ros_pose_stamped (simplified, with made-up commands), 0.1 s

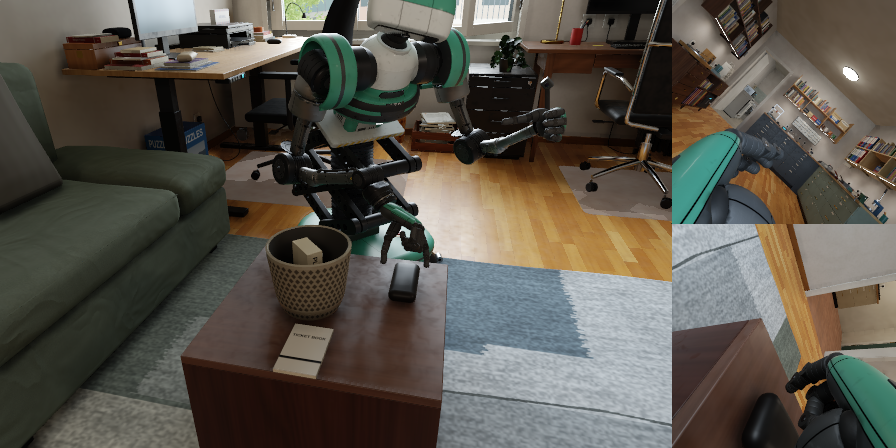R 543 -225 504, 43 -39 -82, 70 71 3, 59, tips 15 -4 124, 15 97 125, 7 44 74, -10 40 66, -21 39 59. L 601 54 811, -9 -99 5, -96 8 -28, 96, tips 15 12 123, 21 -106 124, 4 -106 125, -13 -107 122, -28 -104 102. Camera 1265 -852 1071, -77 46 -45, 52 85 -1
right_pose: {position: {x: 0.5427, y: -0.2255, z: 0.5035}, orientation: {x: 0.366, y: 0.880, z: -0.103, w: 0.286}}
right_gripper: {position: 0.0589}
right_thumb: {thumb_x: 0.0155, thumb_y: -0.0036, thumb_z: 0.1242}
right_index: {index_x: 0.0151, index_y: 0.0971, index_z: 0.1254}
right_middle: {middle_x: 0.0066, middle_y: 0.0436, middle_z: 0.0738}
right_ring: {ring_x: -0.0101, ring_y: 0.0404, ring_z: 0.0661}
right_little: {little_x: -0.0212, little_y: 0.0394, little_z: 0.0594}
left_pose: {position: {x: 0.6014, y: 0.0540, z: 0.8108}, orientation: {x: 0.387, y: -0.571, z: 0.558, w: 0.461}}
left_gripper: {position: 0.0960}
left_thumb: {thumb_x: 0.0150, thumb_y: 0.0120, thumb_z: 0.1231}
left_index: {index_x: 0.0211, index_y: -0.1056, index_z: 0.1242}
left_middle: {middle_x: 0.0040, middle_y: -0.1062, middle_z: 0.1253}
left_ring: {ring_x: -0.0126, ring_y: -0.1069, ring_z: 0.1215}
left_little: {little_x: -0.0281, little_y: -0.1044, little_z: 0.1022}

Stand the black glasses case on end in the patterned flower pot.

right_pose: {position: {x: 0.5420, y: -0.2250, z: 0.4915}, orientation: {x: 0.366, y: 0.880, z: -0.102, w: 0.286}}
right_gripper: {position: 0.0587}
right_middle: {middle_x: 0.0066, middle_y: 0.0436, middle_z: 0.0739}
right_ring: {ring_x: -0.0101, ring_y: 0.0405, ring_z: 0.0663}
right_little: {little_x: -0.0208, little_y: 0.0395, little_z: 0.0594}
left_pose: {position: {x: 0.6013, y: 0.0539, z: 0.8109}, orientation: {x: 0.387, y: -0.572, z: 0.558, w: 0.461}}
